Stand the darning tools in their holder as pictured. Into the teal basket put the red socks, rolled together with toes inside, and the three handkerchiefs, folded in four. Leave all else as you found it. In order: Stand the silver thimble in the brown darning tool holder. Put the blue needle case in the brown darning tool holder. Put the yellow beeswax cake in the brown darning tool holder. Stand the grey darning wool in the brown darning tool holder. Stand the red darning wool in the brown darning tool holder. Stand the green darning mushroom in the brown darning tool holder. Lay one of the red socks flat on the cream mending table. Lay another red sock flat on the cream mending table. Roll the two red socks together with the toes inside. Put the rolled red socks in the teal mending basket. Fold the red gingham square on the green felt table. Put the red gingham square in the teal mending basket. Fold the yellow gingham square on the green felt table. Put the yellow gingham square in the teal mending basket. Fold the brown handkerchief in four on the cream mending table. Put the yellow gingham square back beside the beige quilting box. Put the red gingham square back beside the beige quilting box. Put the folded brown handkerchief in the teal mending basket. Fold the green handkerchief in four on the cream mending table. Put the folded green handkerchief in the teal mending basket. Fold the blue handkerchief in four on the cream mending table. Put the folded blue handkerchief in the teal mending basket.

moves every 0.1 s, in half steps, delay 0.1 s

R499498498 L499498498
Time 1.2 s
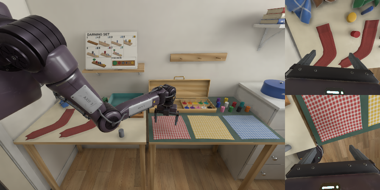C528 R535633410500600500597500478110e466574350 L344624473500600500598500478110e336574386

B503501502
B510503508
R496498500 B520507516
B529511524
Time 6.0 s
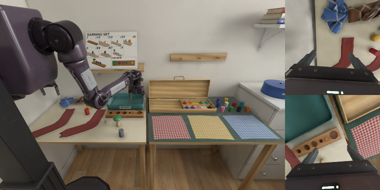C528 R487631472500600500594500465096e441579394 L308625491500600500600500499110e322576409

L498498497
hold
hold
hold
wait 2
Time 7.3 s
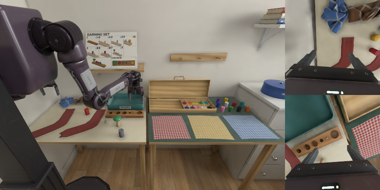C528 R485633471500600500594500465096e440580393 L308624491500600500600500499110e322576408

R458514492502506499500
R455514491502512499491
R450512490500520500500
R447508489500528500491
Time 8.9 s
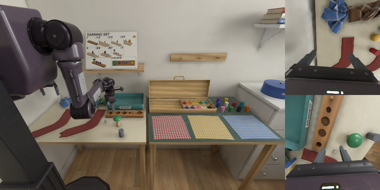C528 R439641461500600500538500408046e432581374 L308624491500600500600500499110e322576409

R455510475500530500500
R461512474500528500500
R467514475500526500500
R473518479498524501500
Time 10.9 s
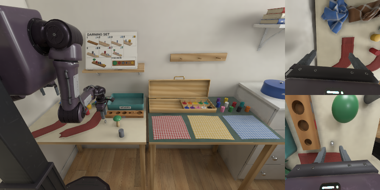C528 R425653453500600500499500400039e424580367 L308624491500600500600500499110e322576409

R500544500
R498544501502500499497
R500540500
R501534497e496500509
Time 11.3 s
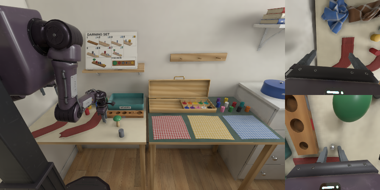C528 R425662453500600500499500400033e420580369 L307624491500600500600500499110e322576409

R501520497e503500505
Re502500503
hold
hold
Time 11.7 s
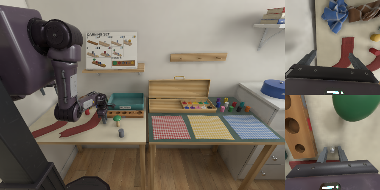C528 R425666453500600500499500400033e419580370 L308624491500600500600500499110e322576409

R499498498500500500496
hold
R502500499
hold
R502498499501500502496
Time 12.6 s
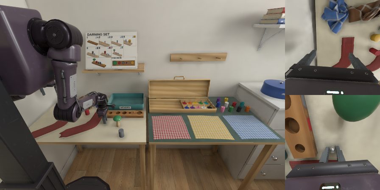C528 R425666453500600500499500400023e419580370 L307624491500600500600500499110e322576409

R502498499500500500496
R502498499500500500496
R501500497
R499500498500500500496
hold
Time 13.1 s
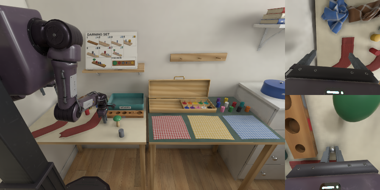C528 R425666453500600500499500400018e419580370 L307624491500600500600500499110e322576409

hold
R506480499
R513462502
R524454509
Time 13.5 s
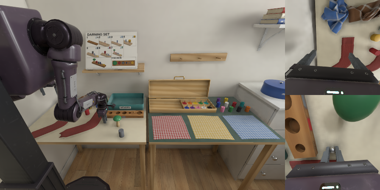C528 R425664453500600500499500400017e420580369 L307624491500600500600500499110e322576409

R538454513
R552458521
R561464524
R567470528
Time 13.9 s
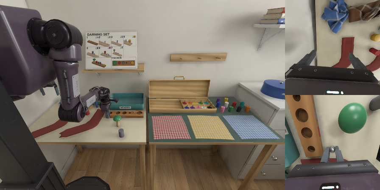C528 R433655456500600500499500400017e424581370 L307624491500600500600500499110e322576409

R573474529
R577480531
R579484532
R579490532
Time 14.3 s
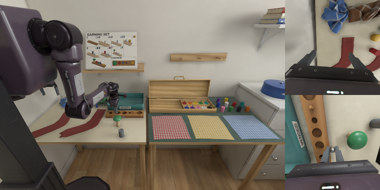C528 R449649463500600500499500400017e427581377 L307624491500600500600500499110e322576409

R578494530
R574500531
R570504528
R564510525
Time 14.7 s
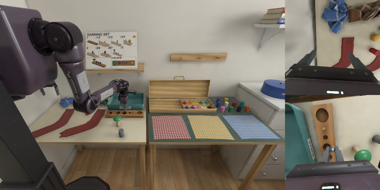C528 R466648471500600500499500400017e431581389 L308624491500600500600500499110e322576409

R557514522
R541522515
R527526510
R512516505
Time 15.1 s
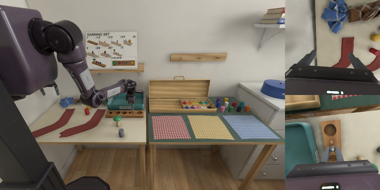C528 R478652476500600500499500400017e436579398 L308624491500600500600500499110e322576409

hold
R499498498
hold
hold
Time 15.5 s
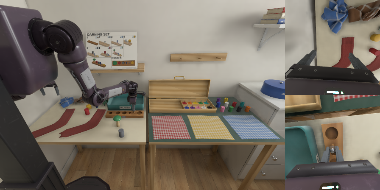C528 R480655477500600500499500400017e437579400 L308624491500600500600500499110e322576408

hold
R501500497
R500502496
R498506497
R498508497
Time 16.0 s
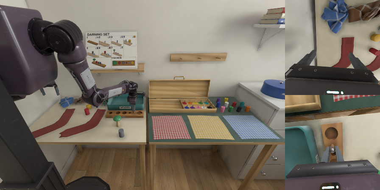C528 R480655476500600500499500400017e437579400 L308624491500600500600500499110e322576409

R499510498
R499510498
R499510498
R499510498
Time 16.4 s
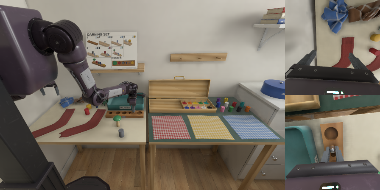C528 R480657476500600500499500400017e436578401 L308624491500600500600500499110e322576409

R499510498
R501508497
R501504497
R499500498
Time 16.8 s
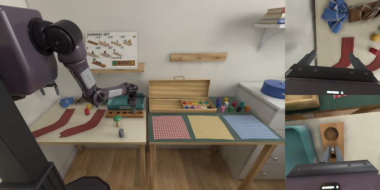C528 R480660476500600500499500400017e437578401 L308624491500600500600500499110e322576409

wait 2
R499500498500498500515
hold
R499500498500500500500
hold
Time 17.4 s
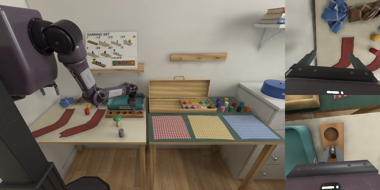C528 R480660476500600500499500400017e437578401 L308624491500600500600500499110e322576409

hold
hold
hold
hold
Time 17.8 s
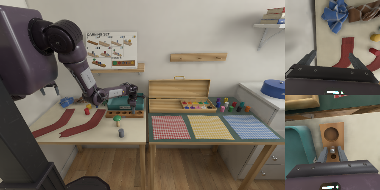C528 R480660476500600500499500400032e437578402 L308624491500600500600500499110e322576409

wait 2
R496476498
R489456497
R476448498
R461446500
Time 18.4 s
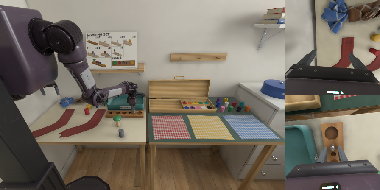C528 R479656476500600500499500400032e436579400 L308624491500600500600500499110e322576409

R444452503
R430462504500500500504
R418474507
R412482508
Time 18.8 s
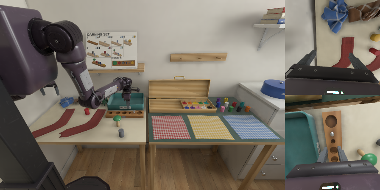C528 R467645477500600500499500400032e434580394 L308624491500600500600500499110e322576409

R407490511
R403496513
R402500516
R402504518
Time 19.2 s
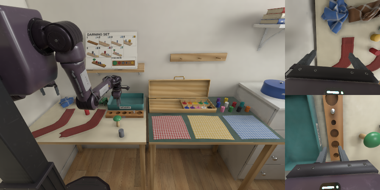C528 R447643480500600500499500400036e431580392 L308624491500600500600500499110e322576409

R403506520
R405506524500500500503
R409508526
R501498497
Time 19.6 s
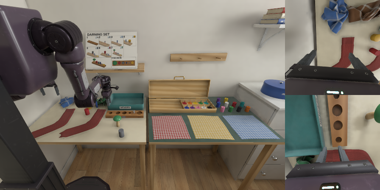C528 R425645485501600500499500400036e427579397 L307624491500600500600500499110e322576409

hold
R527498486500500500496
hold
hold
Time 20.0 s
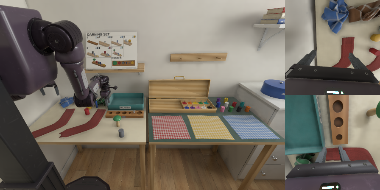C528 R425645485501600500499500400039e427579397 L308624491500600500600500499110e322576408

R500498500
R500498500
Re505500497
hold
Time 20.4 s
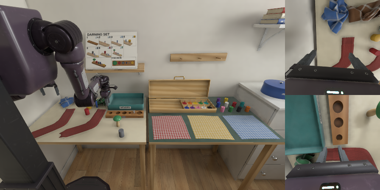C528 R425645485501600500499500400035e427579397 L307625491500600500600500499110e322576409

Re510502494
hold
Re508502498
R499498498501500502504
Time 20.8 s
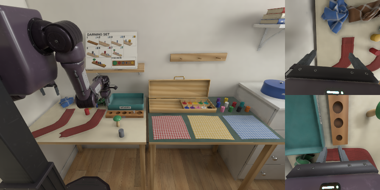C528 R426645485501600500499500400035e429580395 L308624491500600500600500499110e322576408

R491500501 L502498496500490500500
R477500504 L506498494500478500500
R466502506 L509498492500474500500
R461502509500500500497e495494519 L510498494500474500500
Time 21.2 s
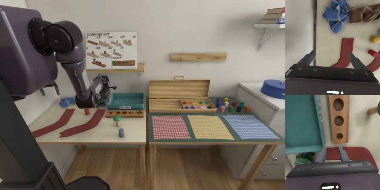C528 R423645485500600500499500400039e429580395 L308624491500600500600500507110e323577408

R454502513e494494525 L510500494500472500500
R454502516 L509500495500472500500
R450502518 L508498493500472500500
R449504521 L508498493500472500500
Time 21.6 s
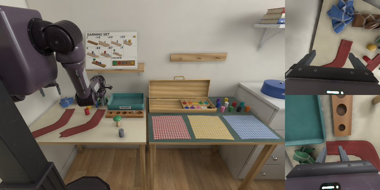C528 R413646489501600500499500400036e427579399 L310625490500600500596500528110e323578406

R452504521 L509500492500474500500
R453502523501502502500 L509498492502474499500
R458502523 L510498494503472501500
R461502521 L510498494500472500500
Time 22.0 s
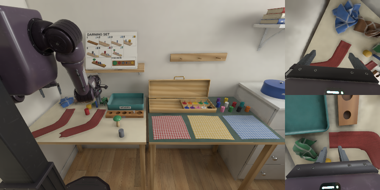C528 R403647494500600500498500400036e423576407 L312624489500600500588500547110e324578403

R470502520 L509500492500474500500
R473502518 L510498494500474500500
R486500511 L507498496500482500500
hold
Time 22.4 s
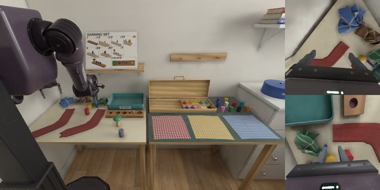C528 R395648499500600500498500400036e419573413 L314625488500600500577500564110e323579401

R501498497
hold
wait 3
L503498498
hold
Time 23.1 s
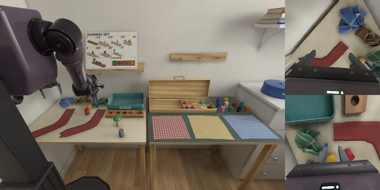C528 R394648499500600500498500400036e418572414 L314625488500600500575500566110e323579401

hold
hold
L501500497
Re506502506 L501504497
R502496499e506510503 L501510497e498510508
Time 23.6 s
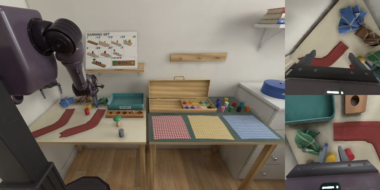C528 R394648499500600500498500400036e418572414 L314625488500600500575500566110e323579401

Re504520502 L502516499e498518508
Re501526502 L502522499e497524506
Re500530500 L501528497e497530506
Re501534502 L501532497e499534505
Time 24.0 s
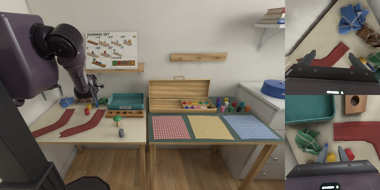C528 R394648499500600500498500400036e420577413 L314630488500600500575500566110e323583401

Re503538501 L501536497e497538506
Re504540502 L502536499e497538506
Re502540503 L502538499e497540506
R501498497e500538504 L501538497e496538505
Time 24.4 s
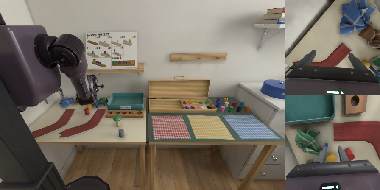C528 R394648499500600500498500400036e421586412 L314638488500600500575500566110e323591401

Re500536504 L501536497e498536504
Re500532507 L501532497e499534505
R501500497e500528507 L501528497e499530505
Re500522507 L502522499e496524505
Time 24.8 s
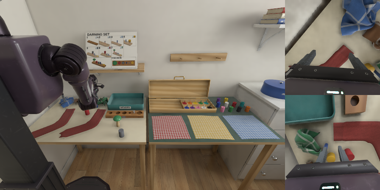C528 R394648499500600500498500400036e421594412 L314646488500600500575500566110e324599401

L502516499e496516505
L501510497e496510505
Le498504504
hold
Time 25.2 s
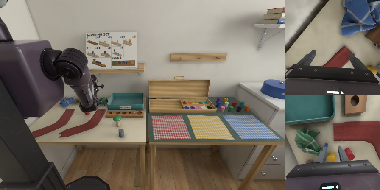C528 R394648499500600500498500400036e421598412 L314650488500600500575500566110e323604401

hold
hold
R499500505
R495500512500500500503
R491500517
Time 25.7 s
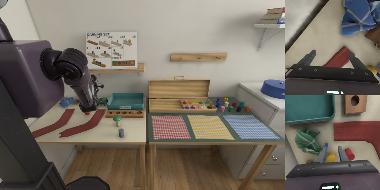C528 R394648500500600500498500400036e421598413 L314649488500600500575500566110e323604401

R489502520
R488502523
R490504522501498502503
R493514516501498502496
